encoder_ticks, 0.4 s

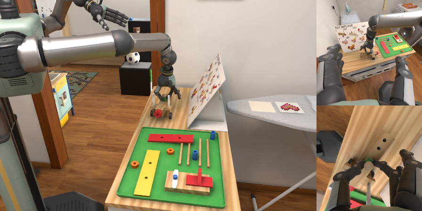R joints 93 -2 -111 44 -67 26 136, 666 17 91, -1 22 -98, 100 7 0, 16, tips 0 -19 144, 23 78 145, 0 15 146, -23 78 145. L joints 62 76 -15 141 -67 10 -155, 468 185 446, 63 -61 -48, -72 -69 -6, 126, tips 0 76 145, 23 -74 147, 0 -74 147, -23 -74 147. Torso joints 781. Base. Camera 289 -1081 659, 26 84 -47, 95 -30 -1
3108,2027,782,2545,1281,2347,3601,16,0,-19,144,23,78,145,0,15,146,-23,78,145,2752,2913,1883,3653,1284,2159,288,126,0,76,145,23,-74,147,0,-74,147,-23,-74,147,781,0,0,2048

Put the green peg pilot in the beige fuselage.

3104,2025,781,2539,1283,2346,3598,1,0,-5,139,23,78,145,0,-7,136,-23,78,145,2752,2912,1882,3652,1283,2158,286,126,0,76,145,23,-74,147,0,-74,147,-23,-74,147,781,0,0,2048
